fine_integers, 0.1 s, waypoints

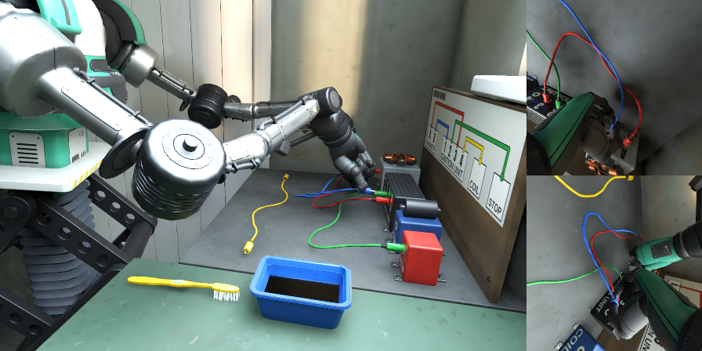R 613 -45 69, 53 -41 -74, 26 91 -31, 2, tips 17 34 106, 18 57 108, 7 45 63, -10 43 56, -22 42 51. L 695 148 44, 78 37 -51, 22 59 77, 2, tips 18 -34 107, 20 -57 108, 6 -45 62, -10 -43 55, -22 -42 50. Base. Camera 326 -691 329, 10 94 -32, 99 -10 1
61347,-4519,6906,2037,24649,-5142,194,1732,3418,10648,1839,5736,10793,656,4487,6254,-1043,4297,5564,-2185,4173,5069,69494,14752,4369,7371,21180,9026,202,1803,-3401,10655,1973,-5674,10833,620,-4532,6229,-1050,-4260,5541,-2199,-4193,5046,0,0,0

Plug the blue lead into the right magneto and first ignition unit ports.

61638,-4559,6912,1928,24651,-4902,50,1843,4218,10249,1940,5038,10392,656,4439,6312,-978,4272,5573,-2125,4127,5105,69889,14475,4035,7632,21168,8665,48,1857,-4349,10150,2041,-4739,10232,622,-4458,6300,-1074,-4286,5514,-2128,-4128,5063,5,-1,-1
